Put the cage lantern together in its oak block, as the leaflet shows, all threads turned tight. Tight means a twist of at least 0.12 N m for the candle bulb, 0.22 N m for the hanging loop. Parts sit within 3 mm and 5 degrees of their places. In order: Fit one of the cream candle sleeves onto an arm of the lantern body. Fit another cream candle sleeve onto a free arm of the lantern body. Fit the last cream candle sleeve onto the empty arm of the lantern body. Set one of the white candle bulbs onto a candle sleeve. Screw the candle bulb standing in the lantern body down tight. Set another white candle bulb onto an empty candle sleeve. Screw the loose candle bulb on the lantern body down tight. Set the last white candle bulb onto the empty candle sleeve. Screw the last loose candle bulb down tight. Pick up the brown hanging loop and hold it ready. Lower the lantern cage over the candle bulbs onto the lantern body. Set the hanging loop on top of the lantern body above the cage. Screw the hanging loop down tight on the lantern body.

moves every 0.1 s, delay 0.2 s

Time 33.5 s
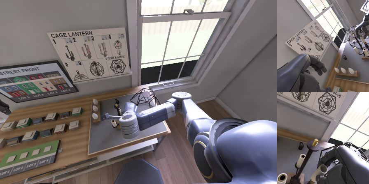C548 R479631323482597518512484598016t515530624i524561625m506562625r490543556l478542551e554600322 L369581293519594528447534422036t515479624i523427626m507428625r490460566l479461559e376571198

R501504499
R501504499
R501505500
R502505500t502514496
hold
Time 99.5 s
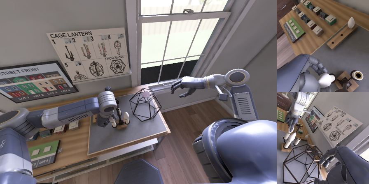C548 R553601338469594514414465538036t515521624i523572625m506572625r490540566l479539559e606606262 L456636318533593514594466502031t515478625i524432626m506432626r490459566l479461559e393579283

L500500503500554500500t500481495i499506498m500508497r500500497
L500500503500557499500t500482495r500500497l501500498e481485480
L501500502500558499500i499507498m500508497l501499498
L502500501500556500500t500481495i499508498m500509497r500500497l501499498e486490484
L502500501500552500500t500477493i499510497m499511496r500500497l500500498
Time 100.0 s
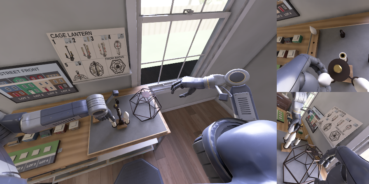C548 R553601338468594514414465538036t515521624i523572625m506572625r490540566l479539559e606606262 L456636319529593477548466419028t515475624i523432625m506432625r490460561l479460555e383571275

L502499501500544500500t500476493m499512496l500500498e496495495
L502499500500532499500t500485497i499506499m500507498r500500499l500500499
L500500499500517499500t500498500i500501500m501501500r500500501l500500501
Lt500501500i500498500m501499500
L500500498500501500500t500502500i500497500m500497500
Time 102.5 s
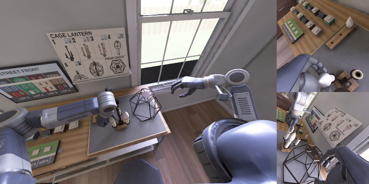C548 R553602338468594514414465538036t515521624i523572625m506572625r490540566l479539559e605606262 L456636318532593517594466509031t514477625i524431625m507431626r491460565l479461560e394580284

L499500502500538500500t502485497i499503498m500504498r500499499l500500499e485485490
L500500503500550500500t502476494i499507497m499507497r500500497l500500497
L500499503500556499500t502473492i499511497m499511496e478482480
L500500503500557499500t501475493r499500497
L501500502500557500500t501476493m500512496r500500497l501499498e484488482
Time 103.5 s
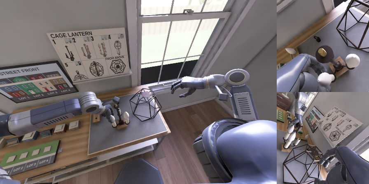C548 R553602338469594514414465538036t515521624i523572625m506572625r490540566l479539559e606606262 L456637319512593465496465406027t515475624i524432625m506433625r490460559l479460554e381569272

L500500499500504500500t501501500i500498500m500498500
Lt500502500i500497500m500497500
Lt500503500i500496500m500496500
Lt500504500i500496500m500495500r500500502l500500501
Ll500501502
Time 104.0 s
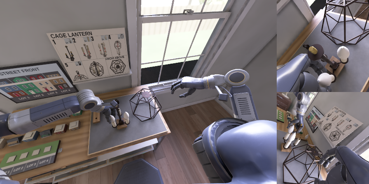C548 R553602338469594514414465538036t515521624i523572625m506572625r490540566l479539559e606606262 L456637319508593464485466407034t515479625i524429625m506430625r491460560l479460555e381570271

Lt500501500r500500502l500501503
L499499498500492500500r500500502e500495501
L498499497500480500500r500500502l500500502
L498499497500468500500m501500500r500500502
L498499497500459500500r500500502
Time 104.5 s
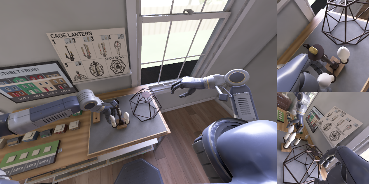C548 R554601338469594514414465538036t515521624i523572625m506572625r490540566l479539559e606606262 L456636319513593466498466406040t515481625i524426625m506426625r491460563l479461558e381568272

L497499497501454500500e508504510
L497500497501453500500
L498500497500453500500e514509516
L499499497500453500500r499500501
L499499496500453500500e518510518
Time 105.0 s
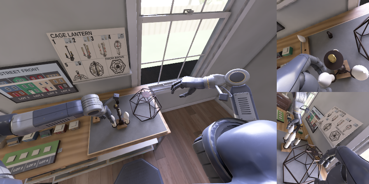C548 R553601338469594514414465538036t515521624i523572625m506572625r490540566l479539559e606606262 L456636318534593487568466435040t515481625i524426625m507426625r491460565l478461559e385572277

L499500495500453500500t500497500i500501500m500502500e517512516
L500500496500459500500t500494500i500505500m500505500e518514514
L500500497500467500500e514512510
L500500497500479500500t500494500i500505500m500505500
Lt501500499i500505500m500505500
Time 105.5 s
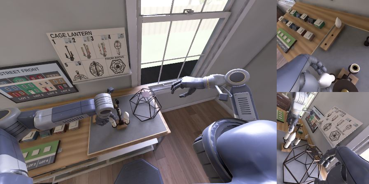C548 R553601338469594514414465538036t515521624i523572625m506572625r490540566l479539559e606606262 L456636318534593513594466497034t515478625i524429625m507429625r490460566l478461559e394579284

L499500500500510500500t501492498i500502499m500503499r500500499
L498500501500525500500t502483495i499506498m499506497r500500497l501500498
L499500502500540500500t503473492i499509497m499509496e484484489
L499500503500551500500i499511497m499510496r500500497l501500497
L499499503500556500500t502476493r500500497e479484480
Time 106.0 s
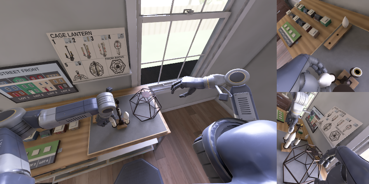C548 R553601338469594514414465538036t515521624i523572625m506572625r490540566l479539559e606606262 L456636318536593505591466477028t515475624i524432625m506432625r490460564l479460558e391576282

L500500503500557499500l501500498e482486480
L502500502500557499500i498511497r500500497l500500498
L503500501500556500500l500500498e490492487
L503500501500550500500r500499497l500500498
L502500501500542500500t502478493m500509497r500500498
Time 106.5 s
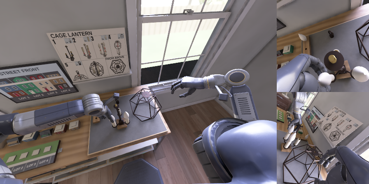C548 R554601338469594514414465538036t515521624i523572625m506572625r490540566l479539559e606606262 L456636319522593471525466409027t515475624i524432625m506432624r490461560l479460554e382569273

L502500500500528499500t501489498i499505499m500504499r500500499e498497498
L501500499500513500500t500501500i500499500m500499500r500500501l500500501
Lt500501500i500498500m500498500
L500500498500500500500t500502500i500497500m500497500
Lt500503500i500496500m500496500
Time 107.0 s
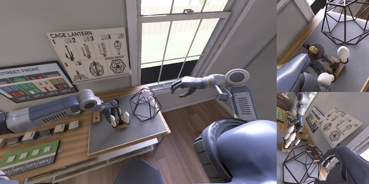C548 R553601338469594514414465538036t515521624i523572625m506572625r490540566l479539559e606606262 L456636319507593464484465408032t514477624i524430625m505431625r490460559l478460554e381567272

hold
Lt500503500i500499500r500500501l500500501
L499499499500493500500i500499500m500499500r500500502l500500502
L498499499500481500500m501499501r500501503l500500503
L497500498501469500500t501500500m501499501r500500502
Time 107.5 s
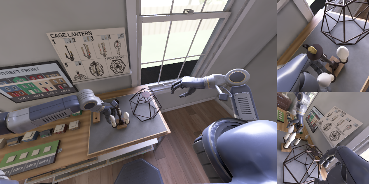C548 R553601338469594514414465538036t515521624i523572625m506572625r490540566l479539559e606606262 L456636319509593464488465407038t514480624i524427625m505427625r490460561l478460555e381567272

L497500497501460500500t501500500r500500502
L497499497500455500500m500499500r500500502l501500502e508504510
L498499497500453500500r500500502
L498500497500453500500r500500502e514508516
L499500496500453500500l500500501
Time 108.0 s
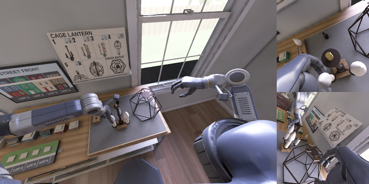C548 R553601338469594514414465538036t515521624i523572625m506572625r490540566l479539559e606606262 L456636318532593483560466428040t515481624i524426625m506426625r490461564l479460559e383570275

L499499496500452500500r500499501e517513517
L499500496500453500500t500499500m500501500r500499501e519512517
L500500496500458501500t500495500i500504501m500505500e517511515
L500500496500465501500
L500500498501478500500t500495500i500504500m500505500
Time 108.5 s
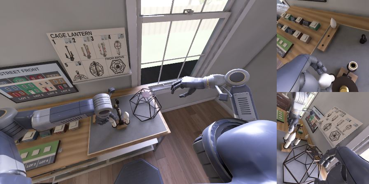C548 R553601338469594514414465538036t515521624i523572625m506572625r490540566l479539559e606606262 L455636318535593510594466491037t515479624i524427625m506427625r490460566l478460559e392577283

Lt500501500i500506500m500505500
L498500500500508500500t501494499i500504499m500502499r500500499
L498500501500523500500t502484496i499507498m500506497r500500497l501500498
L499499502500538499500t503474493i499509497m500509496e485485489
L499499502500550500500t502475493r500500497l501500497
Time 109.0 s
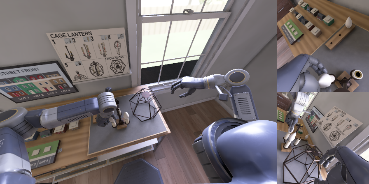C548 R553602338468594514414465538036t515521624i523572625m506572625r490540566l479539559e606606262 L456637318534593511594466494029t515477624i524433625m506432625r490460565l479460559e393578284

L499500502500556500500i499511497m500510497r500500497e480483481
L500500502500557500500r500500497l500500498
L501500502500557500500r500500497l500500498e484487482
L502500502499556499500t501476493r500500497l500500498
L502500501500551499500
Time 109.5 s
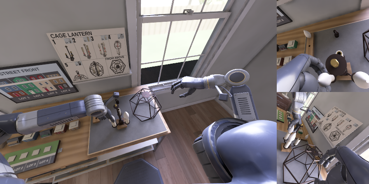C548 R553601338469594514414465538036t515521624i523572625m506572625r490540566l479539559e606606262 L456637319525593474536466413028t515475624i524433625m506433625r490460560l479460555e383569275

L502499501500542499500r500499497l500499498e496496495
L501499500500529500500t500488497i499506499m500505498r500500499l500500499
L501500499500514500500t500501500i500501500m500501500r500500501l500500501
L500500498500504499500t500502500i500499500m500499500
Lt500502500i500497500m500497500
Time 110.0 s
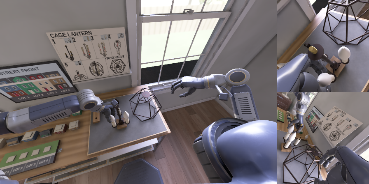C548 R553601338469594514414465538036t515521624i523572625m506572625r490540566l479539559e606606262 L456636319507593464485465407029t515476624i524432625m507432625r491460558l479460553e381567272

Lt500503500i500496500m500496500
Lt500503500i500495500m500495500r500500502l500500501
Ll500500502
Li499498500l500500503
L500499499500491500500i499499500r500500502
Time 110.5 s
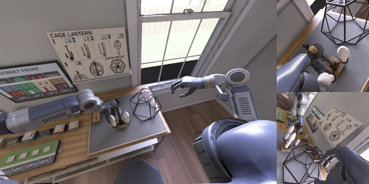C548 R553601338469594514414465538036t515521624i523572625m506572625r490540566l479539559e606606262 L456636319508593464484466407039t515481624i525427625m507427625r491460561l478460555e381568272

L499499498500479500500
L498499497500467500500r500500502l500500502e502499503
L497499497500458500500r500500502
L497500497500454501500
L498500497500453501500r500500502l501501501e511505515
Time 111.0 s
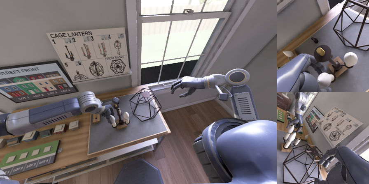C548 R553602338469594514414465538036t515521624i523572625m506572625r490540566l479539559e606606262 L456637319525593473535465413040t515481624i524426625m507426625r491460564l478460559e382569273

L499499497501453500500
L499499496501453500500e514509516
L499500495500452500500e517513517
L499500496500453500500t500497500i500502500m500502500r499500501e518515516
L500500497500460500500t500495500i500505500m500504500e516514513
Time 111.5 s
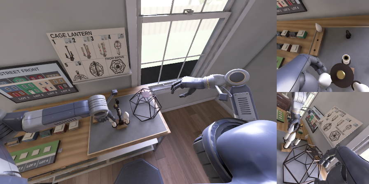C548 R553601338469594514414465538036t515521624i523572625m506572625r490540566l479539559e606606262 L456636318536593500587466464040t515481624i524426625m507426625r491460565l479461560e389574281

L500500497500468500500t500495500m500504500
L500500497500480500500t499495500i500505500m500504500
L499499498500494500500t500501500i500505500m500504500
L499499500500511500500m500504500
L498500501500527500500t501491498i500503499m500502499r500499499l500500499e489488493
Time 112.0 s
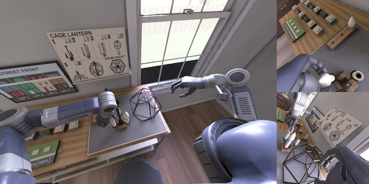C548 R553601338468594514414465538036t515521624i523572625m506572625r490540566l479539559e606606262 L455636318532593516594466507031t515478625i524432626m507431625r490460566l479461560e394579285

L499500502500541500500t501480495i499505498m500505498r500500497l500500498
L500500502500552500500t502472492i499509497m499508497l501500497e479482483
L500500503500556499500t502475493i498511497m499509497r500500497
L500500503500557499500i498512497m499510496r500500497l501499497e482486480
L501500502500557500500r500500497
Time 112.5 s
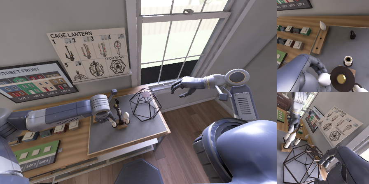C548 R553602338468594514414465538036t515521624i523572625m506572625r490540566l479539559e605606262 L456637319533593485566466433028t516475624i524432625m506432625r490460563l479461557e386572278

L502500501500556500500t501476493i499512497r500500497l500500498e490492487
L502500501500549500500r500499497l500500498
L502500500500540499500t501479493i499511497m501509497r500500498
L501500500500526499500t500490498i499505499m500504499r500500499e500499499
L500500499500512500500t501500500i499499500m500499500r500500502l500500501
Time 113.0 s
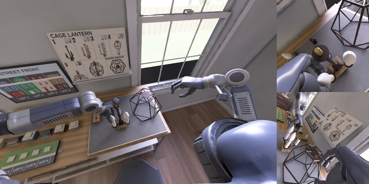C548 R553601338468594514414465538036t515521624i523572625m506572625r490540566l479539559e606606262 L456637319510593464490465407028t515475624i524432625m506432624r490460559l479460553e381568272

Lt500501500i499498500m499498500r500500502
Lt500502500i500497500m500497500
Lt500503500i500496500m500496500
Lt500503500i500496500
Lt500503500i500498500
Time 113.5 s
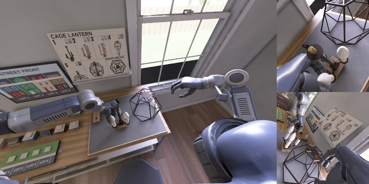C548 R553602338468594514414465538036t515521624i523572625m506572625r490540566l479539559e605606262 L456637319507593464484465408034t516478625i523429625m505429625r490460561l478460555e381568272

L500499499500498500500i500499500r500500502l501500502
L499499498500488500500t499501500m501499501r500499503l501501503
L498500497501476500500i500499500r500499503
L497500497501465500500r500500502l500500502e501502502
L497500497500457500500m500499500r500500502l500500502
